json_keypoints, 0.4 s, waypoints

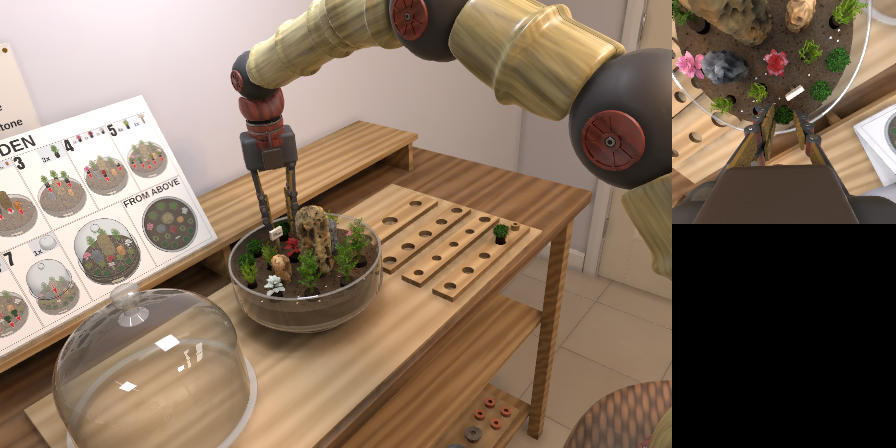R 712 -346 130, 0 1 -100, 79 61 0, 30. Camera 223 422 644, 38 -77 -51, -92 -39 -9
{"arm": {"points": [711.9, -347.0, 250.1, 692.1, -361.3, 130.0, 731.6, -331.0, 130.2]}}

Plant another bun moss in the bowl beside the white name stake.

{"arm": {"points": [711.5, -347.2, 246.1, 685.7, -366.0, 126.0, 737.1, -326.6, 126.3]}}
